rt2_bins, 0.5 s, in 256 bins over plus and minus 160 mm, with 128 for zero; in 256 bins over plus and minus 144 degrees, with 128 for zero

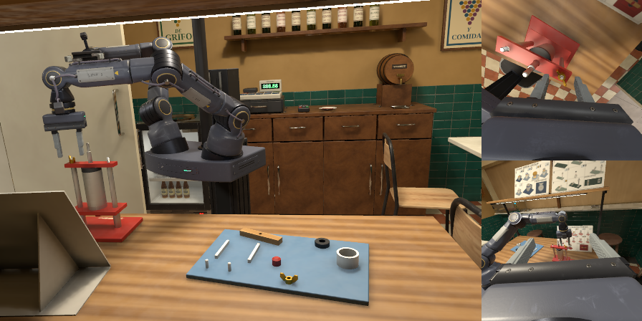R 272 -356 559, 70 71 -7, 71 -71 -3, 110. L 561 -60 265, 0 0 -100, 74 -67 0, 50. Base. Camera 1171 990 491, -80 -55 -25, -55 83 -5

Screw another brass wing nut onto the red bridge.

0 128 128 128 128 128 128 0 148 167 176 128 128 134 157 128 128 128
